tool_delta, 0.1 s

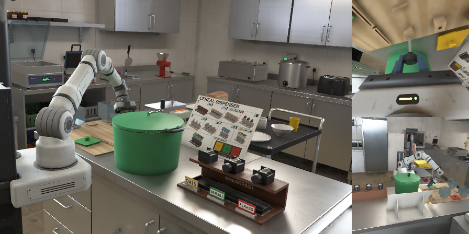R -225 522 1855, 30 82 -50, 86 0 52, 34. Base. Camera 641, 1 25 97, 100 -5 0

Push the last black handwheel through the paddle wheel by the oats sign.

R468499479497505505466 B500500500
